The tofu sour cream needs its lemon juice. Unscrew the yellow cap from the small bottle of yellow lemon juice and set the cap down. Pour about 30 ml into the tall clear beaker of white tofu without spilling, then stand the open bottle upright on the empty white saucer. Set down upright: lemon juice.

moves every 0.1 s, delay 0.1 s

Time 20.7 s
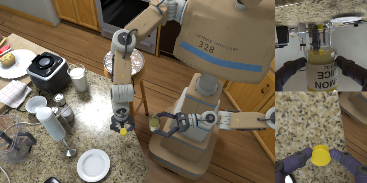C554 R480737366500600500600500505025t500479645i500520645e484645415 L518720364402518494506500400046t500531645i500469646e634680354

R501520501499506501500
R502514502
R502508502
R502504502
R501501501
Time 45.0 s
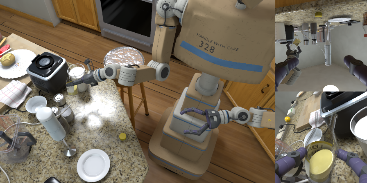C554 R419707414413548508539557572046t500469645i500531646e523699429 L550714366402518494506500400076t500547646i500454647e662676346

R500498509482502498500
R501499509483500499500
R501499508486500499500
R501499506490500500500
R501499504493500500500
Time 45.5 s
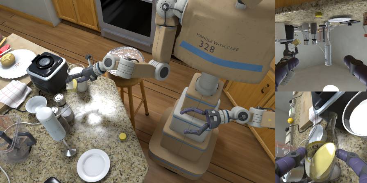C554 R419707417415552496543574552046t500469645i500531646e523700431 L550714366402518494506500400076t500547646i500454647e662676346

hold
R501498502
hold
hold
R501497502498500500500
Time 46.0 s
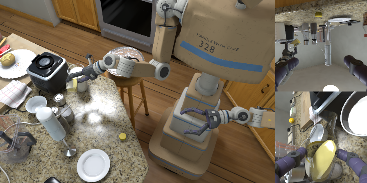C554 R419708418415552494543576549046t500469645i500531646e523701432 L550714366402518494506500400076t500547646i500454647e662676346

R501498503495500500500
R501498505491500500500
R501498506488500500500
R501498507486500499500
R501497506485500499500
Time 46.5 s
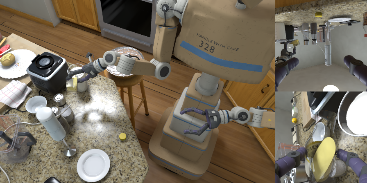C554 R419707419415551486543582537046t500469645i500531646e524703435 L550714366402518494506500400076t500547646i500454647e662676346

R501496506486500500500
R501496504489500500500
R501495503491499500500
R501494502491500500500e503503507
R501494502492500500500
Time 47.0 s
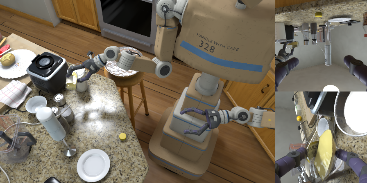C554 R418706421416548475544588518046t500469645i500531646e527706440 L550714366402518494506500400076t500547646i500454647e662676346

R501494501493500500500
R502496501495500500500
R502496501496500500500
hold
hold
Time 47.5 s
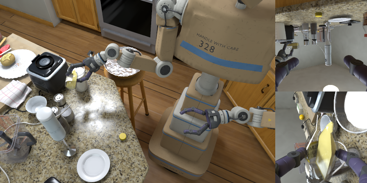C554 R419704421416546471545589509046t500469645i500531646e529706442 L550714366402518494506500400076t500547646i500454647e662676346

hold
hold
hold
hold
hold
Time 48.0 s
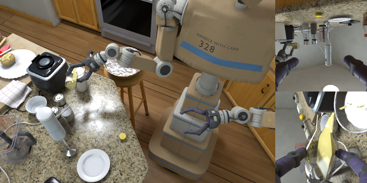C554 R418704421416546471545589509046t500469645i500531646e529706442 L550714366402518494506500400076t500547646i500454647e662676346

hold
hold
hold
hold
hold
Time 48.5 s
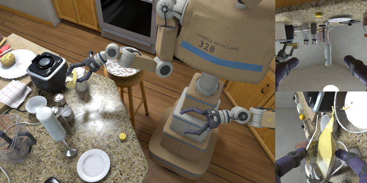C554 R419704421416546471545589509046t500469645i500531646e529706442 L550714366402518494506500400076t500547646i500454647e662676346

R501498501502500501500
R501499500504500501500
R501500499508500501500
R501501497512500501500
R501502496516500500500e486496492
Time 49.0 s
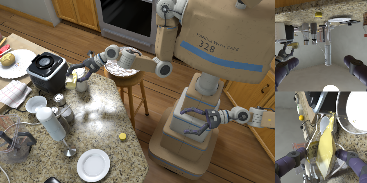C554 R418705421415547475544588517046t500469645i500531646e528706441 L550714366402518494506500400076t500547646i500454647e662676346

R501503496519500500500
R501503496519500500500
R501501494519500501500
R502499493519500501500
R502498493519501501500
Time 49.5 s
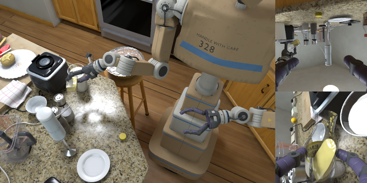C554 R419707418415551492542578547046t500469645i500531646e522703436 L550714366402518494506500400076t500547646i500454647e662676346

R502497492519500501500
R501497491519500501500
R501498492519500501500
R502498493518500501500e499490486
R502498495518500501500e502490485
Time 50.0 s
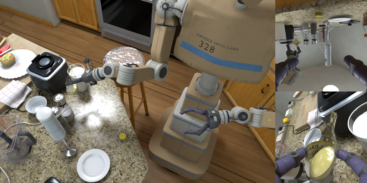C554 R419707414414549510541557571046t500469645i500531646e520698429 L550714366402518494506500400076t500547646i500454647e662676346

R502499496519500501500
R501499497518500501500
R501499499518500501500
R501500500516500501500e499494493
R501499500514500501500
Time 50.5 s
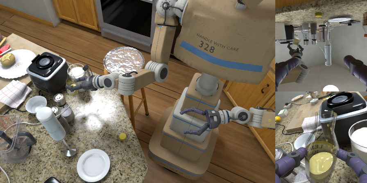C554 R419707413413541526540530586046t500469645i500531646e520695424 L550714366402518494506500400076t500547646i500454647e662676346

R501499499510500501500e501494493
R501499500506500501500
hold
hold
hold
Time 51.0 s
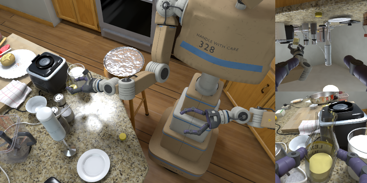C554 R419707412412536532540519590046t500469645i500531646e521693422 L550714366402518494506500400076t500547646i500454647e662676346

hold
hold
hold
R503498500501498500500
R505498499502496500500
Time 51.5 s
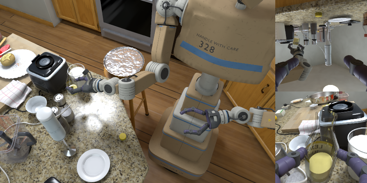C554 R419707412412536531540519590046t500469645i500531646e521693422 L550714366402518494506500400076t500547646i500454647e662676346

R508498497502493501500
R511498495503490502500e509515517
R514498494505486503500e506520527
R516499493507483503500e508521532
R518499491507482503500e512518531
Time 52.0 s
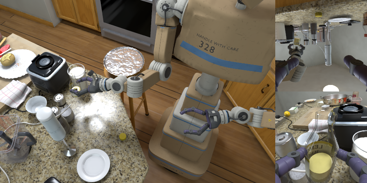C554 R424707408407532516521513597046t500469645i500531646e525700430 L551714366402518494506500400076t500547646i500454647e662676346

R518498491506483503500e512515529
R517498491506482503500
R516499490507482503500
R517500486506482503500
R517501481505482503500
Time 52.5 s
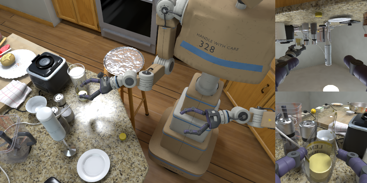C554 R434707402404527488488500599046t500469645i500531646e532708447 L551714366402518494506500400076t500547646i500454647e662676346

R517503473503483502500
R517506465502482501500
R517508458501482501500
R518509453500482500500
R517509453500483500500
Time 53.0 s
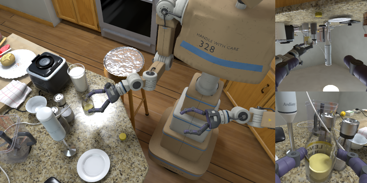C554 R443711383412526459457495590046t500469645i500531646e532711456 L551714366402518494506500400076t500547646i500454647e662676346

R517509451500482500500
R517510451499482500500
R516510452499482500500
R514510452500483500500
R510511453500484499500
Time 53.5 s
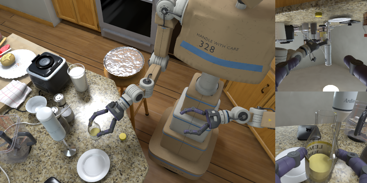C554 R452718355430525434430495572046t500469645i500531646e526710453 L551714366402518494506500400076t500547646i500454647e662676346

R504513457499488499500e477490478
R497515462499491499500e478487475
R492517470500494500500
R490517478
R491516486
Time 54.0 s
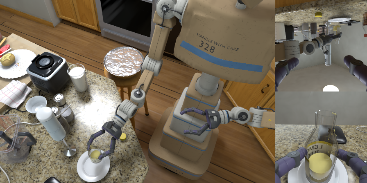C554 R453727334442526423419495559046t500469645i500531646e516704442 L550714366402518494506500400076t500547646i500454647e662676346

R494512492
R497507497
R499503500
hold
R500498501
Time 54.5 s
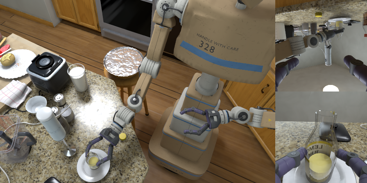C554 R450733330442526422419495558046t500469645i500531646e514700435 L551714366402518494506500400076t500547646i500454647e662676346

hold
hold
hold
R500500502
R499501502
